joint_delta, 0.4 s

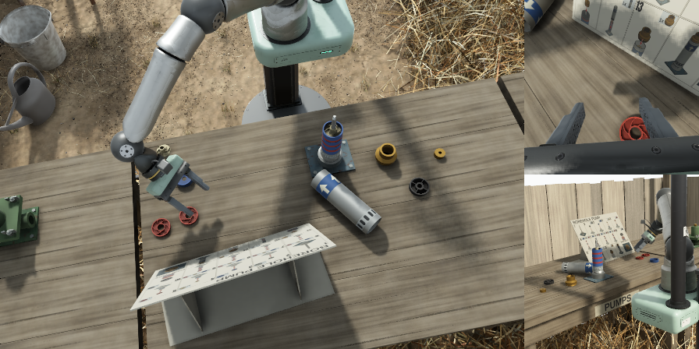R joints 42 57 -6 66 52 74 59, 602 -344 72, 43 56 -71, 79 -61 0, 70. Torso joints 465. Base. Camera 1102 -170 1124, -45 1 -89, 17 98 -8

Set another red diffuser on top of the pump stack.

R519581497374495536530500 B500500500
